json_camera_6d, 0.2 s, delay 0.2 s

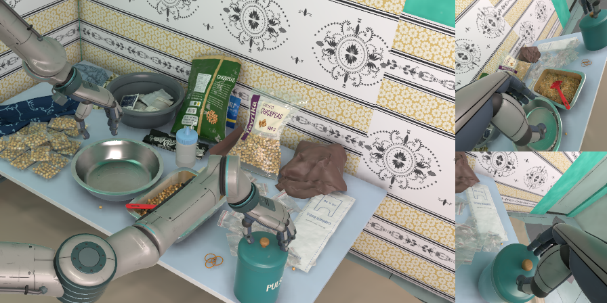R 82 185 1309, -7 78 62, 99 -2 14, 48, tips 15 16 122, 22 79 123, 4 79 123, -12 80 119, -28 80 107. L -292 -46 1401, -9 80 60, -91 18 -38, 48, tips 15 -16 122, 21 -79 123, 4 -79 123, -13 -79 119, -27 -81 107. Camera 1095, 9 -80 -60
{"right": {"position": [0.082, 0.185, 1.309], "rotation": [-0.120, -0.623, 0.773, 0.990, -0.021, 0.137], "gripper": 0.048, "thumb": [0.015, 0.016, 0.122], "index": [0.022, 0.079, 0.123], "middle": [0.004, 0.079, 0.123], "ring": [-0.012, 0.080, 0.119], "little": [-0.028, 0.080, 0.107]}, "left": {"position": [-0.292, -0.046, 1.401], "rotation": [0.412, 0.575, -0.707, -0.907, 0.184, -0.379], "gripper": 0.048, "thumb": [0.015, -0.016, 0.122], "index": [0.021, -0.079, 0.123], "middle": [0.004, -0.079, 0.123], "ring": [-0.013, -0.079, 0.119], "little": [-0.027, -0.081, 0.107]}}

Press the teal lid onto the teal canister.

{"right": {"position": [0.075, 0.159, 1.280], "rotation": [-0.120, -0.623, 0.773, 0.990, -0.021, 0.136], "gripper": 0.049, "thumb": [0.015, 0.016, 0.122], "index": [0.021, 0.080, 0.123], "middle": [0.004, 0.080, 0.123], "ring": [-0.012, 0.079, 0.119], "little": [-0.028, 0.081, 0.107]}, "left": {"position": [-0.292, -0.047, 1.401], "rotation": [0.412, 0.575, -0.707, -0.907, 0.184, -0.379], "gripper": 0.049, "thumb": [0.015, -0.016, 0.122], "index": [0.021, -0.079, 0.123], "middle": [0.004, -0.080, 0.123], "ring": [-0.012, -0.079, 0.119], "little": [-0.027, -0.081, 0.107]}}
